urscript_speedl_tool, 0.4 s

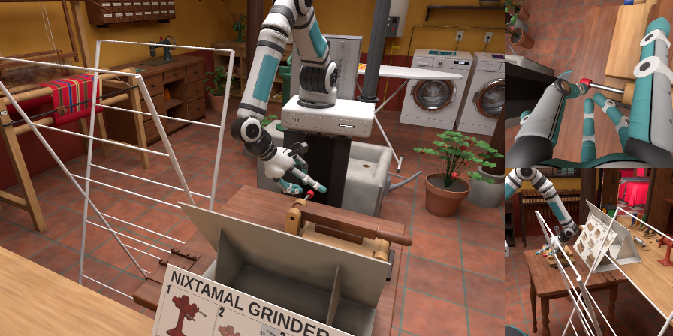R 150 517 899, 66 75 11, -71 66 -26, 15, tips 0 -15 146, 107 -34 134, 9 13 146, -9 13 146, -106 -34 135. Base. Camera 649, 0 45 89, 100 0 0

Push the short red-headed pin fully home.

speedl(in_tool([-0.020, -0.029, 0.012, -0.38, -0.85, -0.75]), a=5)
rq_move(230)
set_thumb([0.000, 0.000, 0.000])
set_index([0.005, -0.004, -0.006])
set_middle([0.000, 0.000, 0.000])
set_ring([0.000, 0.000, 0.000])
set_little([0.000, 0.000, 0.000])
set_base([0.000, 0.000, 0.000])
